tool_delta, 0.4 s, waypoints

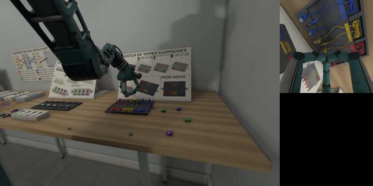R -79 209 643, -2 100 7, -96 0 -27, 6, tips 0 -11 136, 10 6 135, -10 6 136. Base. Camera 255, -3 30 95, 100 10 0

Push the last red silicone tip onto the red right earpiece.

R487514501499499496494t500502498i496498498m504498497 B500500499
